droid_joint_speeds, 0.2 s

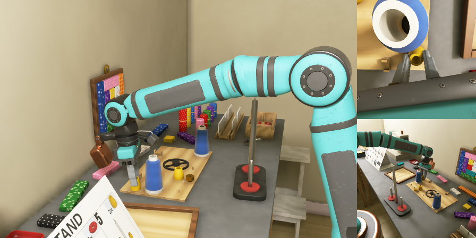R joints -8 12 98 -3 76 -21, 735 89 40, -11 -7 -99, -50 86 0, 26. Base. Camera 30 867 572, 54 -78 -31, -82 -57 0

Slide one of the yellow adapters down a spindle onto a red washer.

[0.00, -0.04, -0.11, 0.00, 0.14, -0.01, 0.83, 0.000, 0.000, 0.00]
